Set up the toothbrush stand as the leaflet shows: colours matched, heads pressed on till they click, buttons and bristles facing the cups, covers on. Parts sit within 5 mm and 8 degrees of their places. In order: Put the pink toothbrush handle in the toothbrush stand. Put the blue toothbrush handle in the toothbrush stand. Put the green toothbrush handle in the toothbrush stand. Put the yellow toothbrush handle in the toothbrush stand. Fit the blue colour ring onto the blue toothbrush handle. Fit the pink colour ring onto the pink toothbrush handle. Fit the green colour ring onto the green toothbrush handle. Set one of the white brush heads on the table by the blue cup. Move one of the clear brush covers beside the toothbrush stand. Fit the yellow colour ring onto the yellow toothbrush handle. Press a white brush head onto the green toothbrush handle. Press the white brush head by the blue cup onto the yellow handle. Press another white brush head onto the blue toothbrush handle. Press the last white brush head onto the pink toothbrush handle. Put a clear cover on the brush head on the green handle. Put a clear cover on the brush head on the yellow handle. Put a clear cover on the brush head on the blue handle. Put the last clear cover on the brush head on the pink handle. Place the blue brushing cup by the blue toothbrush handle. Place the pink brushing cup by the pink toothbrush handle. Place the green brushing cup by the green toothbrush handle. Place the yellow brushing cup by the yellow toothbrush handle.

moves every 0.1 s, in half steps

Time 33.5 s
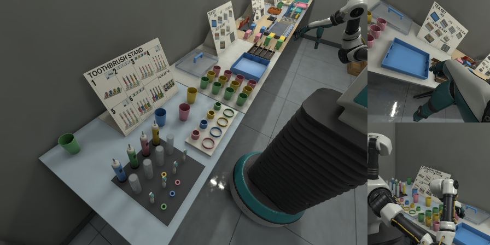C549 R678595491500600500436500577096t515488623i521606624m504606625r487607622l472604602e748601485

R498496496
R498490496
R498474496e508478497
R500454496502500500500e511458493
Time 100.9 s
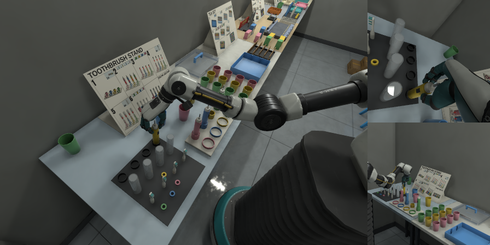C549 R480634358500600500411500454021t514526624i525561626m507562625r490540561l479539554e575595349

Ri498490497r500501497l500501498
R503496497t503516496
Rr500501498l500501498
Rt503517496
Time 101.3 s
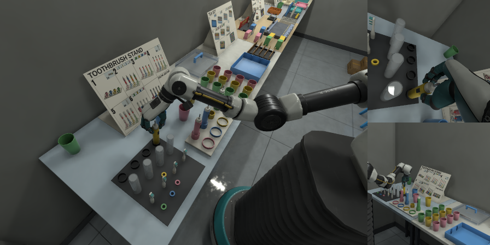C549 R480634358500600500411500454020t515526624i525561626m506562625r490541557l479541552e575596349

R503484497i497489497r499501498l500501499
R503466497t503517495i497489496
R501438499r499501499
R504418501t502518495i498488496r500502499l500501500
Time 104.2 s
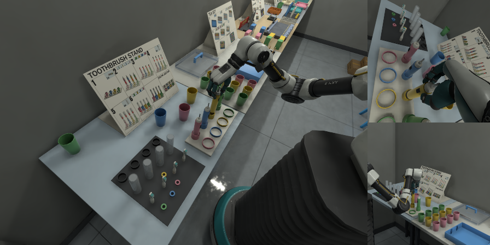C549 R545621400500600499409500459020t514527624i524561626m506562625r490543556l478542551e634612404

R500504497
R500508497
R500510497
R500510497
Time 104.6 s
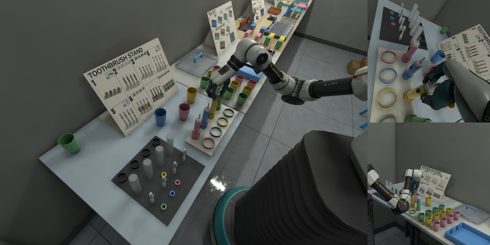C549 R545623400501600499408500461020t514527624i524561626m506562625r490543556l478542551e635613402

R501510499
R501510499
R501508499
R500508497
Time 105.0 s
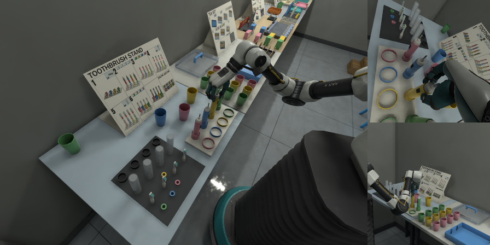C549 R545626400501600499408500461020t514527624i524561626m506562625r490543556l478542551e635614402

R501508496
R501510496
R501510499
R501510499t504518495i497486495m500495498
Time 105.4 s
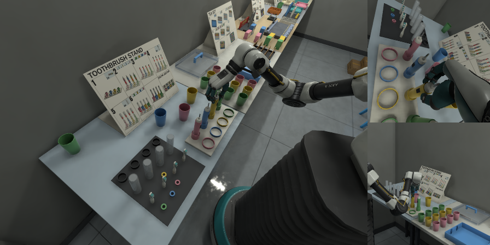C549 R545628400501600499408500461020t514527624i524561626m506562625r490543556l478542551e636615401

R500510497
R501510496
R500510497
R501506499
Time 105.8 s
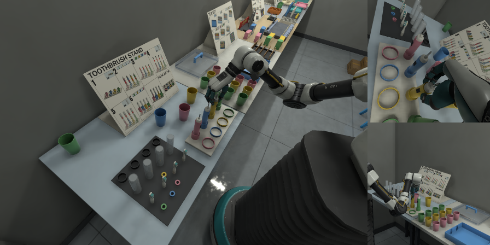C549 R545631400501600499408500461020t515526624i524561626m506562625r490543556l478542551e637616399

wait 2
Rt504517496i498487496
Rt502508498i499494498m500498499
Rt500499500i499500500m500501500
Rt500498500i499502500m500503500
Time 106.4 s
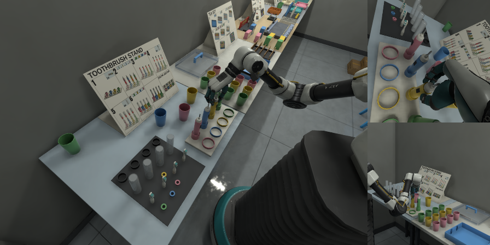C549 R545631400501600499408500461023t515525625i524562626m506563625r490543556l478542551e637617399

Rt500496500i500504500m500504500
Rt500492499i500513499m500511500r500498502l500499502
Rt500494499m500509500r500499504l500499503
Rt500498500i500507500r500498507l501498505
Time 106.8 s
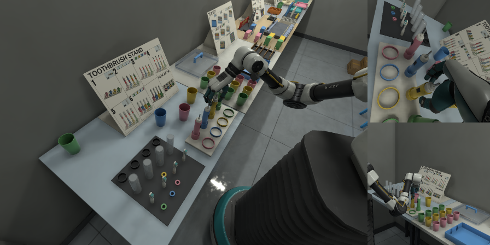C549 R545631400501600499408500461041t515518624i524574625m506573625r490542559l478541553e637617399

Ri500501500l500499503
R500490497i500499500r500500504l501498503
R500480497t500501500r500500502l501498503
R500464497r500500502l501499503
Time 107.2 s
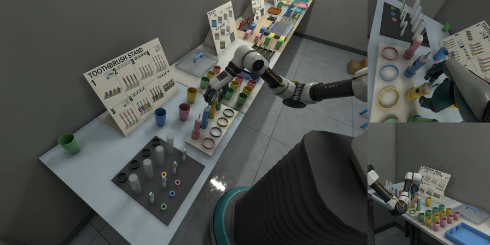C549 R545630400501600499408500461040t515519624i524574625m506574625r490541564l479539557e636616400

R500452497
R501448496r500499501
R500454497r500499501l500500501
R501468499
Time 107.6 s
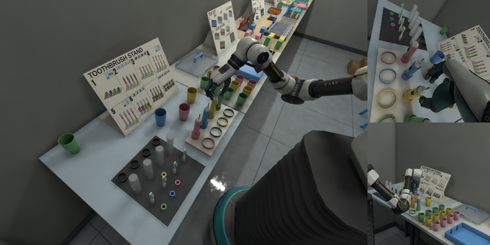C549 R545622400501600499408500461040t515519624i524574625m506574625r490540565l479539559e634613403

R501482499
hold
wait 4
R499498496
hold
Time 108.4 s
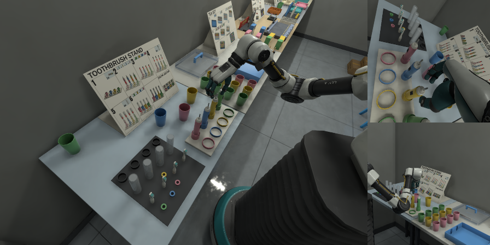C549 R545620400501600499408500461040t515519624i524574625m506574625r490540566l479539560e634612404

hold
hold
hold
Rt500496501i499505501m500495498
Rt500486502i497516502m499480485
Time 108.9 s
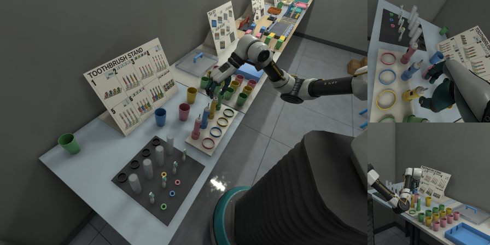C549 R545620400501600499408500461042t515517625i523577626m506570623r490540566l479539560e633612403

Rt500476500i494522500m499474469
Rt500475498i492524497m500478457
Rt500482497i494516497m501490470
Rm501498484
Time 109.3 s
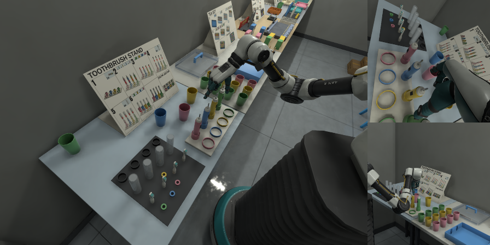C549 R545620400501600499408500461070t515489623i515605624m506544579r490540566l479539560e633612403

Rm501500493
Rm500500496
Rt500506501i500494501
R497498503500498500500t500511501i500488501
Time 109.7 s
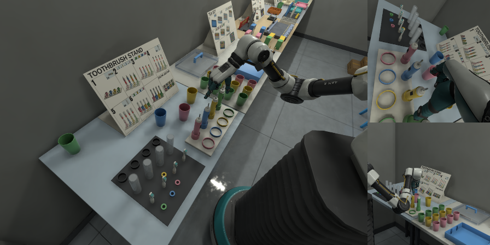C549 R545620400501600499408500461065t515492624i515599626m506544574r490540566l479539560e633612403

R494500506501496501500t500514501i500489501
R493502510501494501500t500512497i500493498
R494502509501492501500t500511491i500492490
R493502510501492501500t501512483i500490484
